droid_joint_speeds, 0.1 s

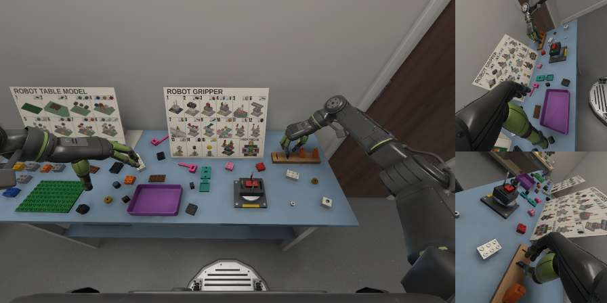R joints 66 39 -61 53 104 -84 -82, 559 -267 892, 0 0 -100, 0 100 0, 14, tips 15 33 124, 24 61 126, 6 61 125, -10 40 66, -21 39 60. L joints 79 96 -71 129 108 -61 -20, 337 304 1039, 0 0 -100, -63 77 1, 96, tips 15 12 123, 21 -106 124, 4 -106 125, -13 -107 122, -28 -104 102. Torso joints 435. Base. Head 0 49. Camera 101 1 1402, 66 0 -75, 0 -100 0

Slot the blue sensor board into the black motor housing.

[-0.02, -0.01, 0.00, 0.00, -0.01, 0.02, -0.01, 0.86, 0.000, 0.000, 0.000, 0.000, 0.000, 0.000, 0.000, 0.000, 0.000, 0.000, 0.000, 0.000, 0.000, 0.000, 0.000, 0.00, 0.00, 0.00, 0.00, 0.00, 0.00, 0.00, 0.00, 0.000, 0.000, 0.000, 0.000, 0.000, 0.000, 0.000, 0.000, 0.000, 0.000, 0.000, 0.000, 0.000, 0.000, 0.000, 0.000, 0.000, 0.000, 0.00, 0.00, 0.00]
